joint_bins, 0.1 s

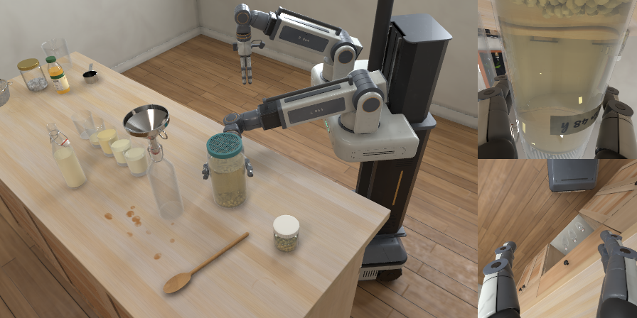R joints 0 113 5 0 -113 -90, 441 -170 1056, 0 0 -100, 0 100 0, 126, tips 0 -75 146, 12 74 147, -12 74 147. L joints 1 78 46 -90 -82 12, 535 419 1031, 11 99 -3, -99 11 0, 125, tips 0 72 146, 12 -70 147, -12 -70 147. Torso joints 623. Camera 481 1356 1899, 1 -75 -66, -100 4 -7

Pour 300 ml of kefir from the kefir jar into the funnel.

128 128 128 128 128 128 255 128 128 128 128 128 128 128 128 128 128 128 128 128 128 128 241 128 127 127 128 129 127 128 129 127 128
